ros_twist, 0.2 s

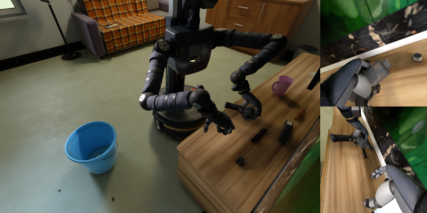R 583 -224 618, 0 0 -100, 50 86 0, 75, tips 15 2 125, 24 92 125, 6 92 125, -10 40 66, -21 39 60. L 561 38 552, 21 -16 -96, -89 -43 -12, 24, tips 16 -24 123, 22 -65 124, 4 -63 125, -12 -68 121, -27 -73 109. Base. Camera 858 -634 1171, -66 32 -68, 46 89 -2

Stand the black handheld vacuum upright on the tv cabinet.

right_twist: {linear: {x: 0.000, y: 0.000, z: 0.000}, angular: {x: 0.00, y: 0.00, z: 0.00}}
right_gripper: {position: 0.075}
right_thumb: {thumb_x: 0.000, thumb_y: 0.000, thumb_z: 0.000}
right_index: {index_x: 0.000, index_y: 0.000, index_z: 0.000}
right_middle: {middle_x: 0.000, middle_y: 0.000, middle_z: 0.000}
right_ring: {ring_x: 0.000, ring_y: 0.000, ring_z: 0.000}
right_little: {little_x: 0.000, little_y: 0.000, little_z: 0.000}
left_twist: {linear: {x: -0.037, y: 0.031, z: 0.070}, angular: {x: -0.41, y: -0.49, z: 0.31}}
left_gripper: {position: 0.010}
left_thumb: {thumb_x: 0.000, thumb_y: 0.000, thumb_z: 0.000}
left_index: {index_x: 0.000, index_y: 0.000, index_z: 0.000}
left_middle: {middle_x: 0.000, middle_y: 0.000, middle_z: 0.000}
left_ring: {ring_x: 0.000, ring_y: 0.000, ring_z: 0.000}
left_little: {little_x: 0.000, little_y: 0.000, little_z: 0.000}
cmd_vel: {linear: {x: 0.000, y: 0.000}, angular: {z: 0.00}}
